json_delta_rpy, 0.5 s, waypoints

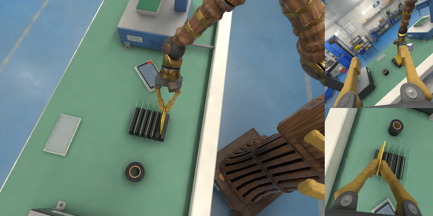R 462 -429 148, 42 43 -80, 71 -70 -1, 1. L 380 -99 440, 41 -91 -7, -87 -36 -33, 100. Camera 624 -185 769, -22 -36 -91, -85 53 0

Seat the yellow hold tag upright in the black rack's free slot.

{"right": {"position": {"x": 5.0, "y": 2.9, "z": -19.1}, "rotation": {"roll": -1.8, "pitch": 2.7, "yaw": 0.3}, "grip": 0.00}, "left": {"position": {"x": 0.2, "y": 0.2, "z": -0.2}, "rotation": {"roll": -0.1, "pitch": 0.0, "yaw": 0.0}}}
